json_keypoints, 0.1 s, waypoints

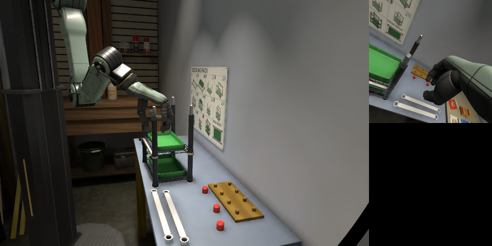R 492 -242 273, 9 2 -100, 97 23 9, 27, tips 19 33 148, 31 79 150, 8 79 150, -13 49 80. Base. Camera 666 -1016 476, -10 97 -23, 99 10 2
{"arm": {"points": [481.4, -244.9, 392.4, 468.9, -247.3, 270.8, 514.4, -236.8, 275.0], "thumb": [19.4, 33.2, 148.5], "index": [31.2, 79.1, 149.6], "middle": [8.4, 79.3, 149.8], "ring": [-13.4, 48.8, 79.9]}, "base": [0.0, 0.0, 0.000]}

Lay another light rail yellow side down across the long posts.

{"arm": {"points": [499.8, -303.0, 312.6, 485.3, -307.4, 191.3, 530.1, -294.1, 194.5], "thumb": [19.5, 33.0, 148.5], "index": [31.2, 79.2, 149.6], "middle": [8.6, 78.9, 149.8], "ring": [-13.4, 48.8, 80.0]}, "base": [0.1, 0.0, 0.000]}
